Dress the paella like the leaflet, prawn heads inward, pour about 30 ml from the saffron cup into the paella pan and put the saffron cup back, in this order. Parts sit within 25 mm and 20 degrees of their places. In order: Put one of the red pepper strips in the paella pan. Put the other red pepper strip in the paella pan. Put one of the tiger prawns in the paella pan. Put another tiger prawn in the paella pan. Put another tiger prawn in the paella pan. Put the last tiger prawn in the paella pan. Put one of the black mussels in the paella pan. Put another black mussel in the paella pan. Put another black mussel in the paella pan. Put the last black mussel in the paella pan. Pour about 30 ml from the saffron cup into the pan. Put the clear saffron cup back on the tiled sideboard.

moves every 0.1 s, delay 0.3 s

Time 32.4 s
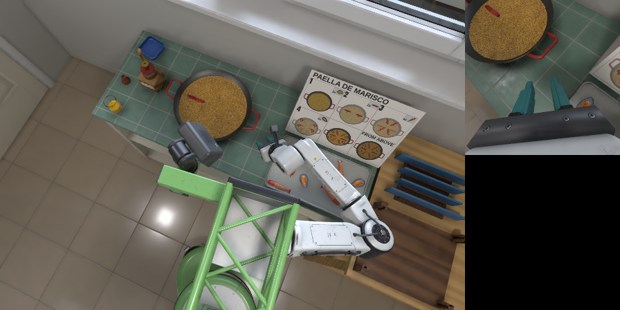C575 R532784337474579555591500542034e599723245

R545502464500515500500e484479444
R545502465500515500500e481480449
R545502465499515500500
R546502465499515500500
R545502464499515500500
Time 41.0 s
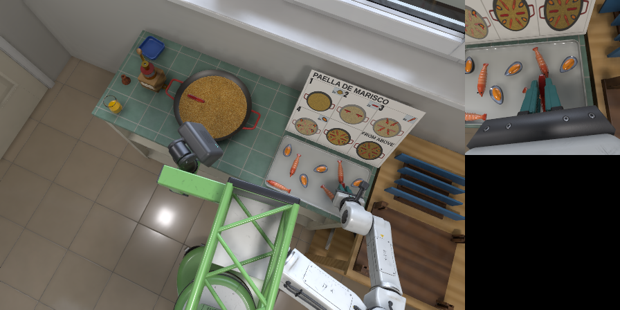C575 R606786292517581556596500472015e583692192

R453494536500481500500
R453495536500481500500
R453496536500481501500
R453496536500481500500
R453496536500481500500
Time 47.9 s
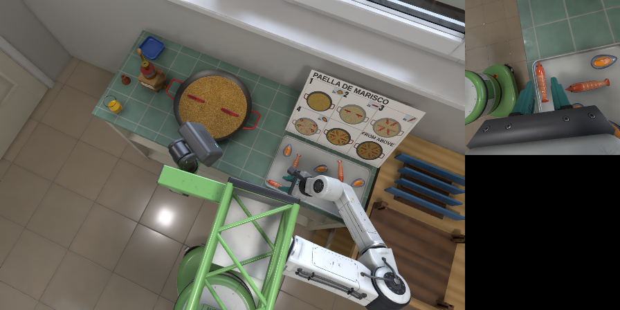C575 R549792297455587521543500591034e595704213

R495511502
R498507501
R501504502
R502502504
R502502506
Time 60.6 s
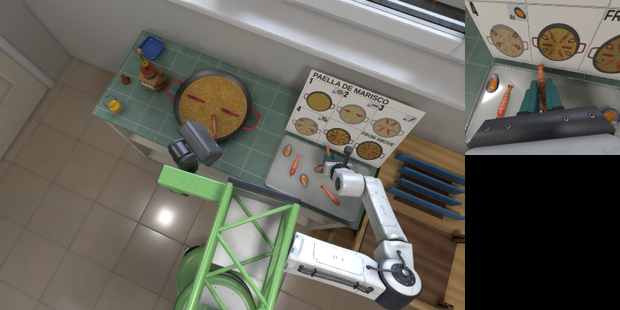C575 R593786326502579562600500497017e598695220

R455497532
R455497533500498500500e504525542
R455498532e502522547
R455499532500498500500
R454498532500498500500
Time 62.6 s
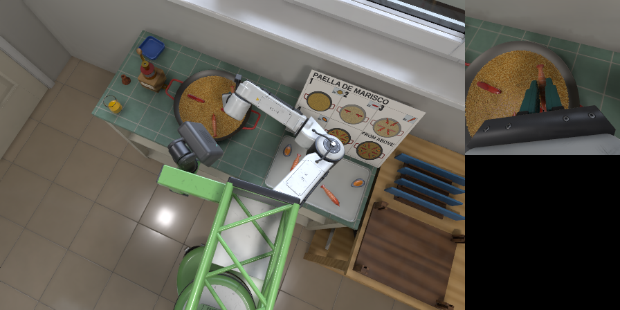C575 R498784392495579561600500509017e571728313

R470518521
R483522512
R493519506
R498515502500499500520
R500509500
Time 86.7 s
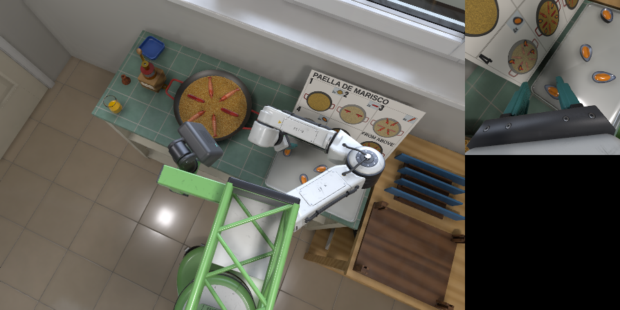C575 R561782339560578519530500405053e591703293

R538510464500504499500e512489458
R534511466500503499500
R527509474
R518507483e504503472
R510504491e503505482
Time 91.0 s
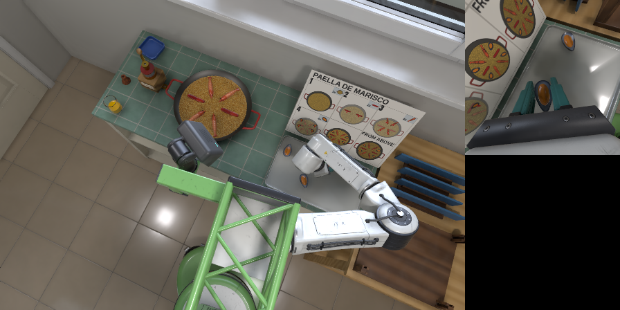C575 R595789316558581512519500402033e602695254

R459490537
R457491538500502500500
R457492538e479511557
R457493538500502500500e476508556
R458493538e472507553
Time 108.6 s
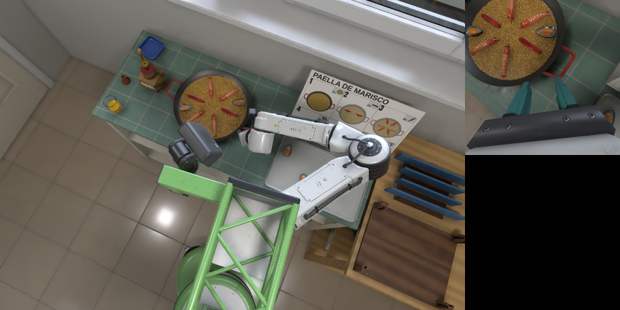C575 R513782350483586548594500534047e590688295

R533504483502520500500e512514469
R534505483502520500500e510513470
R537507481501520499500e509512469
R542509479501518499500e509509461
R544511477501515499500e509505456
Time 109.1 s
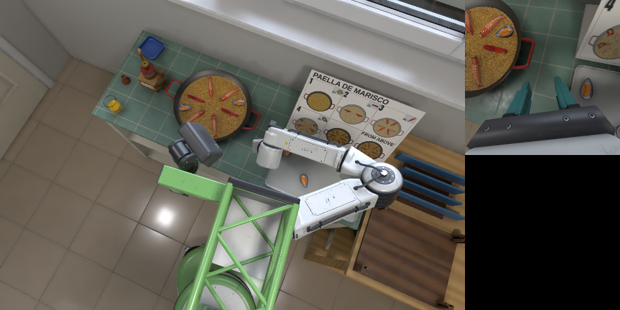C575 R532783341502584554600500495047e598696278

R537510480501510500500e506499462
R527508485500505500500
R516505491
R508503496
hold
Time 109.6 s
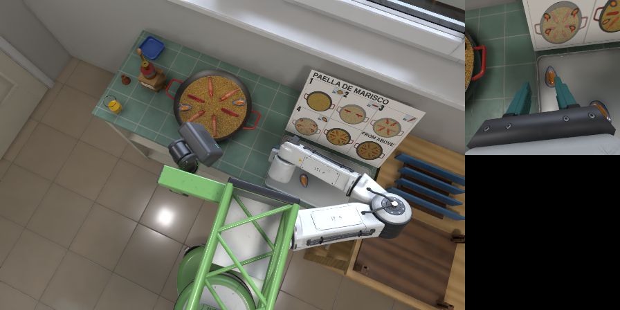C575 R551788331518583553595500468047e602699258

hold
hold
R501503503
R502507507500501500500
R503514513
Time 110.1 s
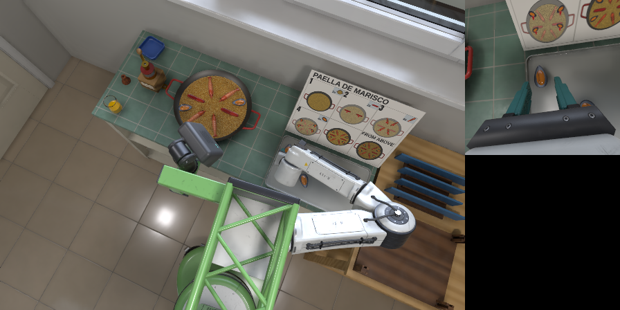C575 R557790328519583552594500465047e602698254

R504519516500502500500e498519514
R504521514e498518513
R503519509501501500482e499514508
R501513504e499511503
R500508502
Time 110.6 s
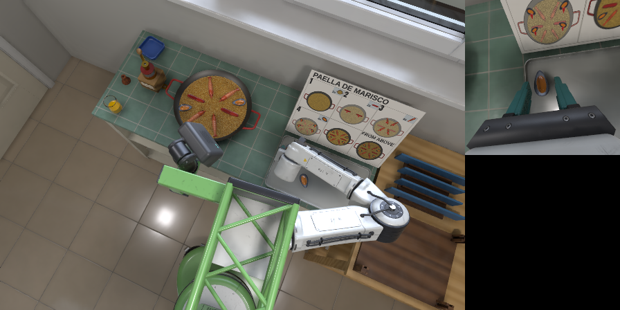C575 R558795333520583552593500464047e602703257

R500504500
hold
hold
hold
R500501499499500500494
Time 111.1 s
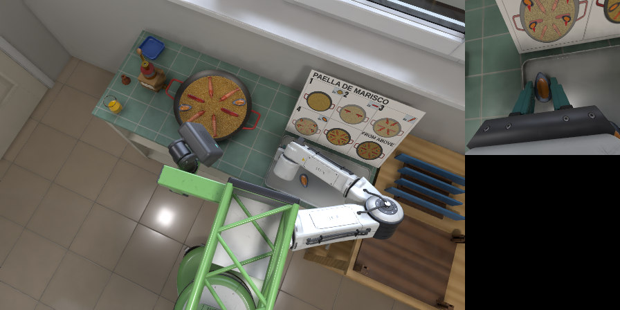C575 R559801336521583553593501463033e601708260

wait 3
R500497499
R500492499
R500482500
R500475500
R500474500
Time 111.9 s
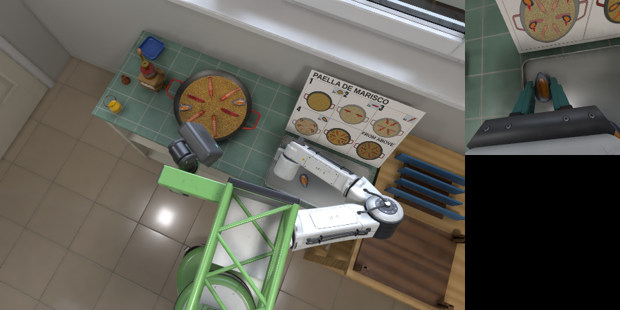C575 R559801335521583552593500463033e601708260

R500479500e501480501
R500488500
R500495500
hold
hold
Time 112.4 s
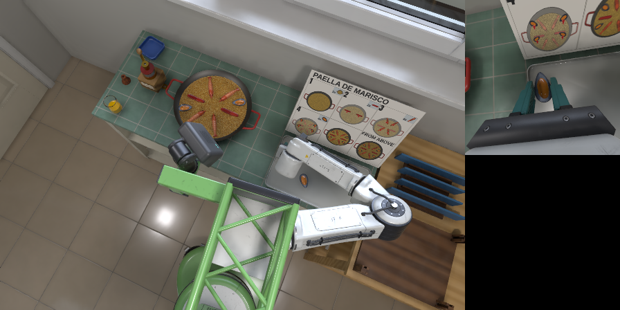C575 R559790335521583552593500463033e602699259

R493498503
R485495507500498500500
R473492512500493500500
R465490516500488500500e495497531
R461491518500484500500e493494535
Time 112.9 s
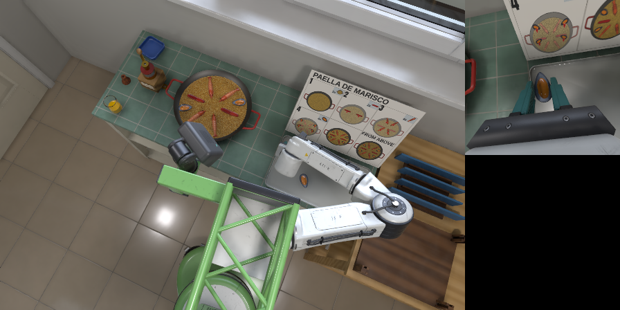C575 R557789336520583552593500463033e602698260

R461492517500482500500e492493532
R461494517501481500500e491493531
R462496517501480500500e490492530
R462497516500480500500e489492530
R462498516500480500500e488491530
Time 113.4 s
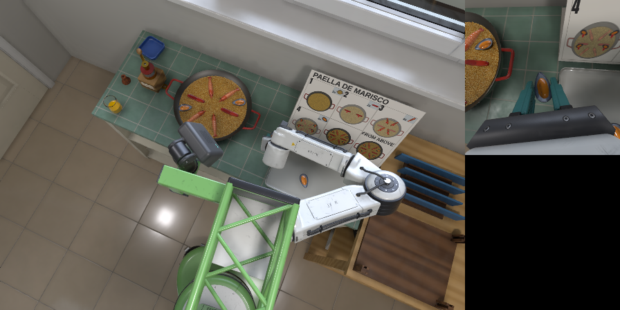C575 R541785343509583555599500484033e599697274

R462499515500480500500e485493531
R462501515500480500500e483493532
R462502515500481501500e481493532
R462503516500481501500e479492533
R459508517500481500500e476496536
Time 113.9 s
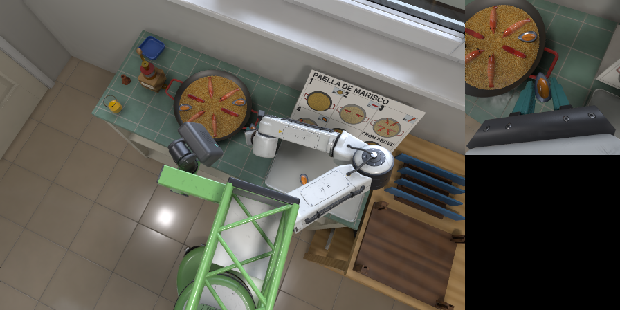C575 R521784352489583555598499520033e592692291

R458512517500483500500e473502537
R468520512500490500500e479514528
R481523508500496500500
R492521503
R497515501500500500519
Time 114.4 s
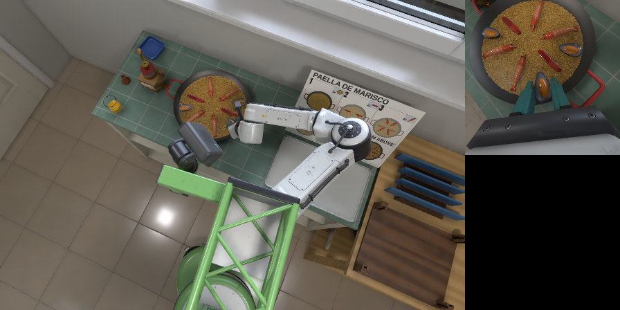C575 R497788361471583548585500553033e580691309

R500509500
R500505500
hold
hold
hold
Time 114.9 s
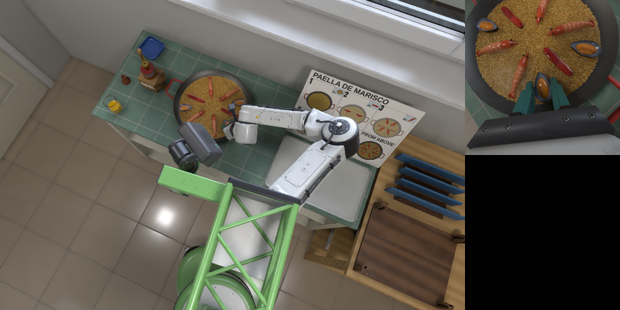C575 R494797362470583547584500554035e576699314

R500500500
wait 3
R500492499
R502484498
R509475493e508475490
R518471485e514467481
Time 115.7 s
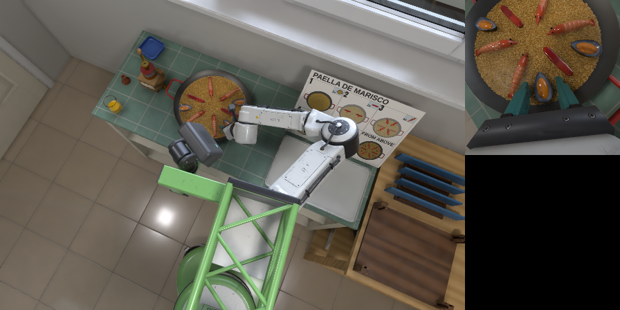C575 R494797362470583547584500554052e576700314

R529475476501502501500e523469468
R538484470501503501500e528480457
R542492467501504501500e530488450
R543495466501505500500e527492447
R543498465501506501500e523493445
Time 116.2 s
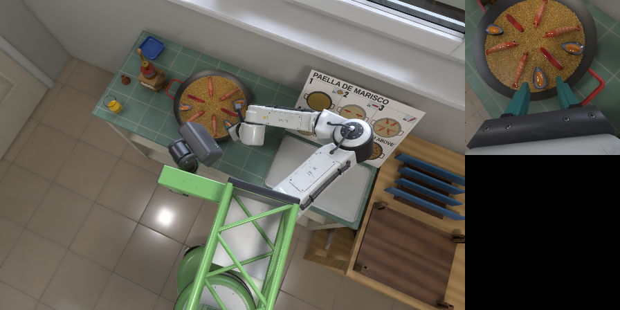C575 R501786356470583548585500553052e582688306

R543500465501506501500e522496439
R543501466501506501500e519501433
R543502466501506500500e515503429
R543503466501505500500e508496433
R543503466501505501500e501493437
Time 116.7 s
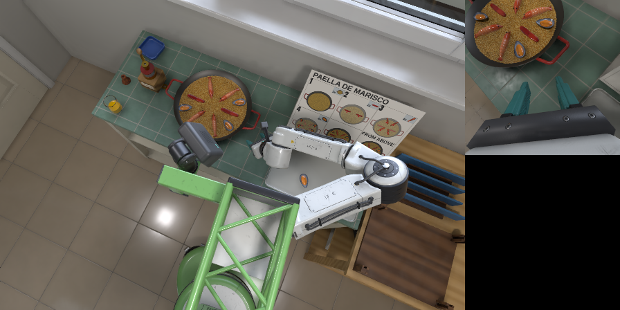C575 R524783339474581552589500545052e597683277

R544505466501506501500
R544505466501506500500
R543506466501505500500
R543507467501505500500
R541507467501504500500
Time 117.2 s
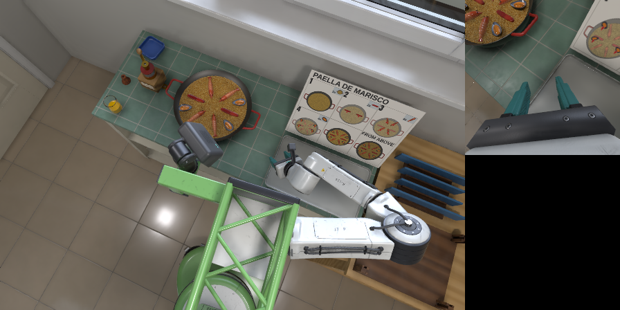C575 R547785321478580556593500536052e600681243

R538507470500503500500
R530506476500502501500
R520504484
R511502491
R505501496
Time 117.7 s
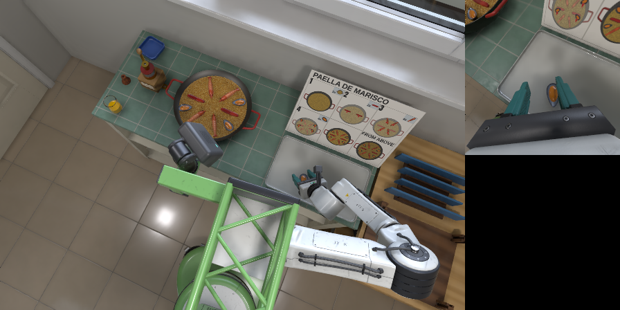C575 R569788304483579559596499528052e596671230

hold
hold
hold
R499503504500501499500
R497507508500502500500
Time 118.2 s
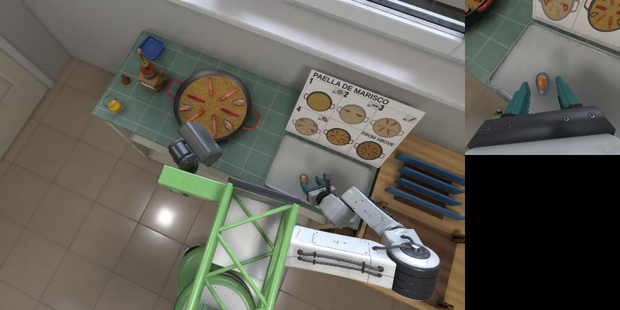C575 R575790300483579559596500528052e595669230

R495514513500506500500
R495519516500508500500
R495521513500507500500
R497519508500503500477e504530496
R499514504e503517501
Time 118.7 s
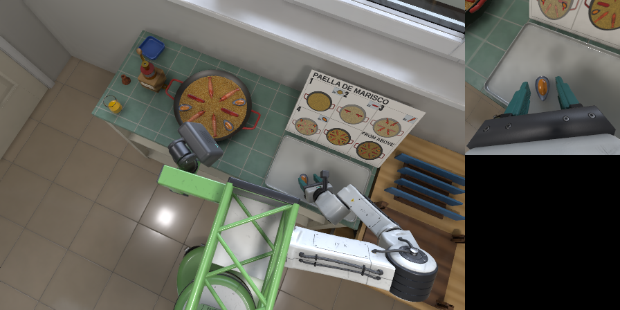C575 R574794304486579560598500522052e596675228

R500509502e502509501
Re500506498
Re500501499
hold
hold
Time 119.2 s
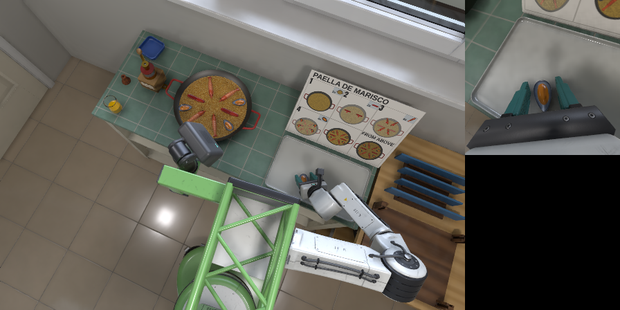C575 R573801307489579561598500518051e599689225

hold
R500500500500500500494
hold
R499499500
R499496500
R500491499
R500482499
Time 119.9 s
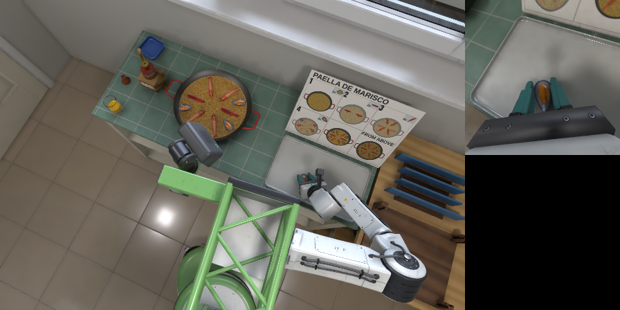C575 R573802307489579561598500518033e599689225

R500475500
R500474500
R500478500
R500487500
R500496501500500500500
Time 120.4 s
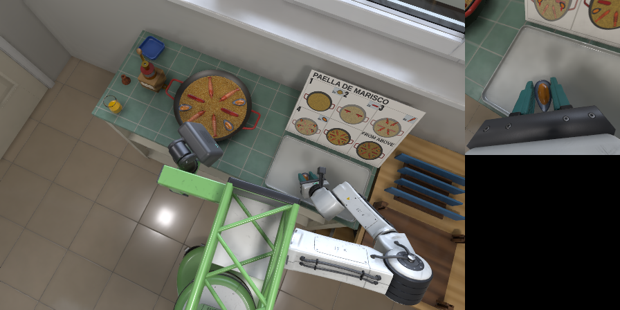C575 R572793307489579561598500518033e597682225

R500500500
R500500500
hold
R497499503
R492497507e501504502
R484495515e503510505
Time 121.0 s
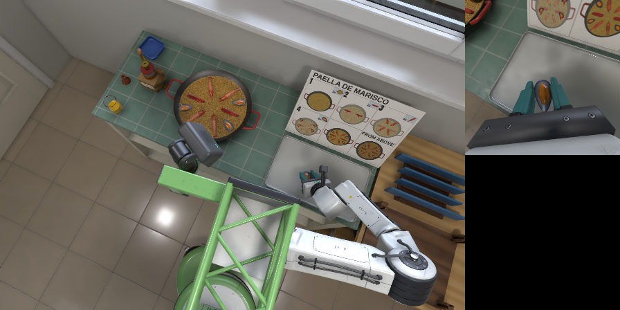C575 R572789307489579561598500518033e596675226

R474494525500499500500e507517509
R466493532500498500500e509526515
R462493536500497500500e510530523
R460493537500497500500e510530532
R460494538500496500500e509529539
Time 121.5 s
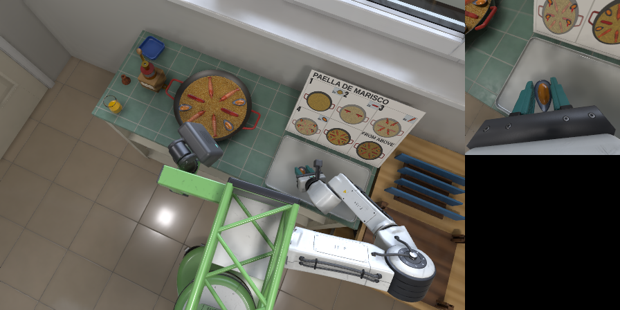C575 R568788311489579561598500518033e598679228

R459496538501495500500e506527547
R459497538501494500500e503524552
R459496538500494500500
R460497538500494500500
R460498538500494500500e491517556
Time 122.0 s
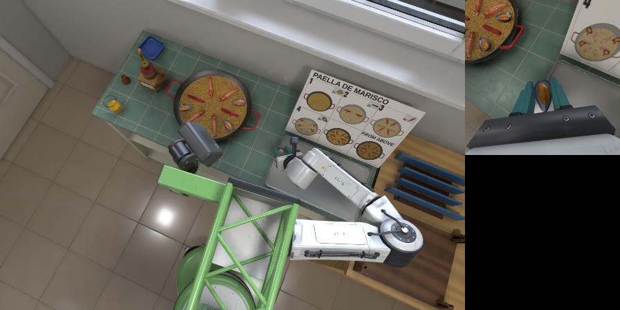C575 R547785330485579559597500524033e602694246

R459498538500494500500e488514556
R459498538501494500500e482510557
R459499538501495500500
R460500538500495500500
R460499538500494500500
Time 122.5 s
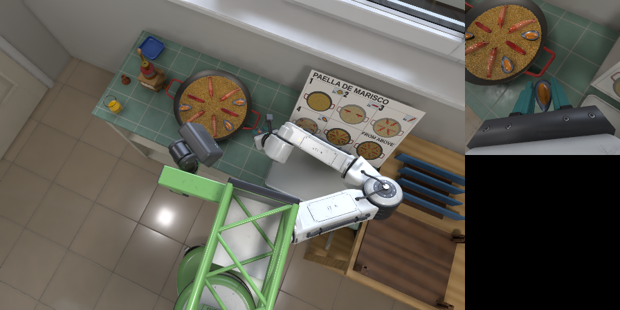C575 R524784352478579557593500536033e599703275

R460500537500494500500e471504547
R459500538501494500500e469502545
R459500538501494500500e467502542
R460500537500495500500e466500539
R460500537500495500500
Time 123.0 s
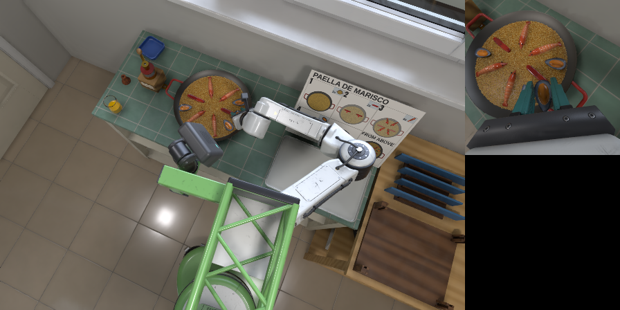C575 R504784370473579555590500544033e586707302

R460501538501494500500
R460502538501495500500
R460503538500496500500
R460505537500497500500
R462509537501497500500
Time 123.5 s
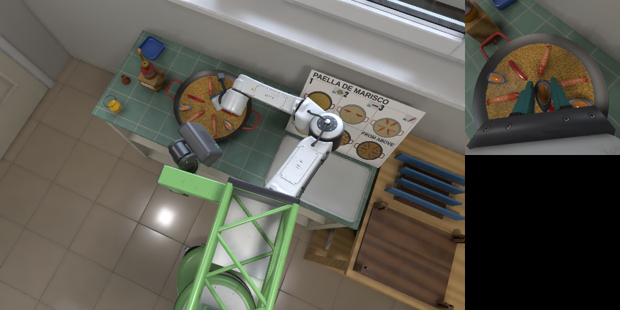C575 R481784391467579552584500554033e567708322

R469515530
R480521520
R491522510
R497518504
R500511501500500500519
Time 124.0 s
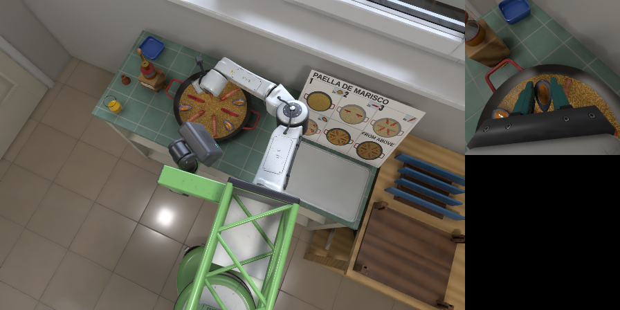C575 R462788409464579550581500559033e544715334

R500507500
R501504500
hold
hold
hold
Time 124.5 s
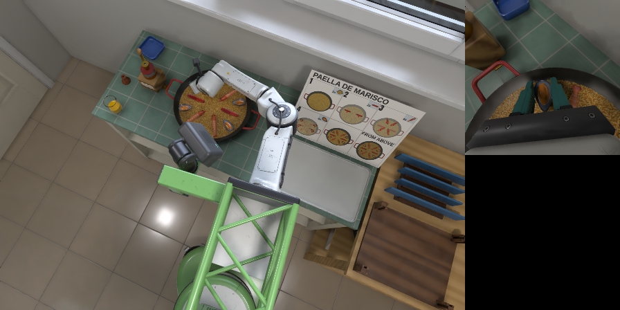C575 R458797413464579550581500559033e539720335

hold
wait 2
R499492500
R499483500500500500533e504487501
R496469498e504478503
R492461496e504473503
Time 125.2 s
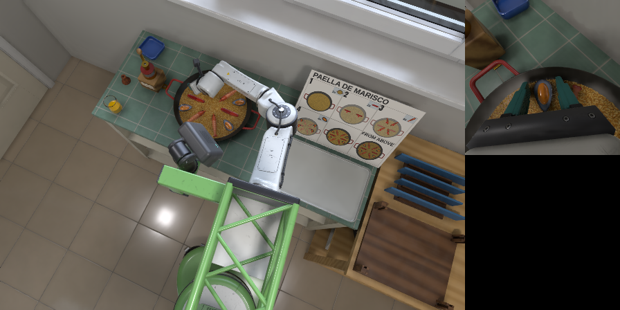C575 R458797413464579550581500559052e539721335

R480457492500499501500e499472504
R470461487500498501500
R459467483501498501500
R454474482501498500500
R452479481501497500500
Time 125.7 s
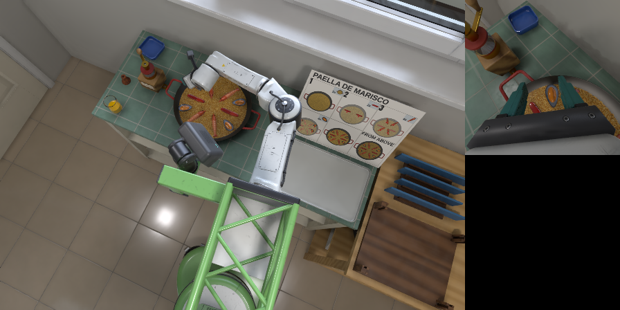C575 R452779410463578550580500559066e540710337

R451480480501497501500
R451480480501498501500
R451481479501498501500
R450485480501497501500
R450491480501497501500
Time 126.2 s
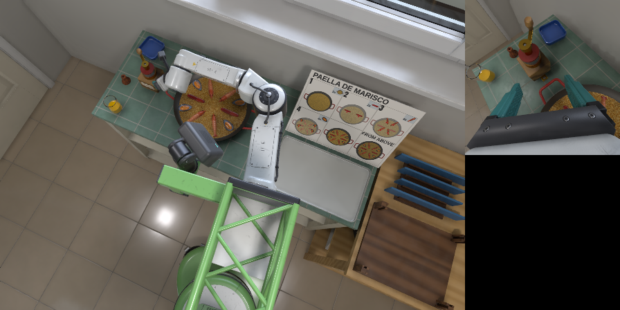C575 R428767400460577550578500563085e527701341

R449501479501498501500
R450509479501498501500
R452518480501497501500
R455524481
R459529482501498501500
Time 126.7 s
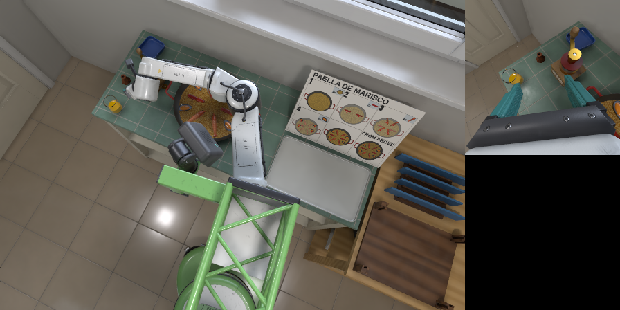C575 R402763389457576549575500566085e508699342

R463530485
R473525489501499500500
R482518492
R491509496
R496505498
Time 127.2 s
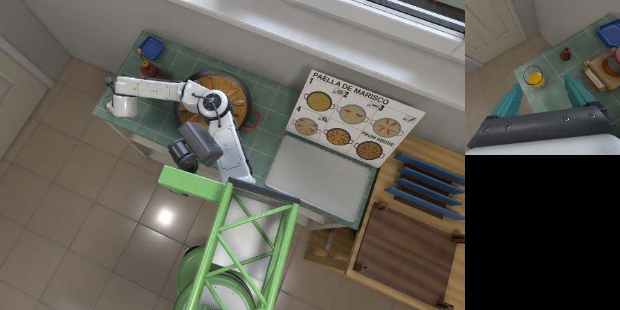C575 R380777380454575548573500569085e487708339

hold
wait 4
R500498500
hold
hold
hold
